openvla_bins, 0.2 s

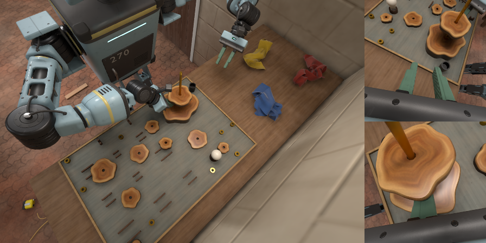R -55 -82 798, 49 13 86, 43 83 -37, 0. L 180 -263 773, -42 82 39, -83 -52 20, 30. Base. Camera 794, 4 -41 -91

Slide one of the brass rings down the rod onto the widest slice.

124 134 138 128 128 128 0 128 128 128 128 128 128 69 128 128 128
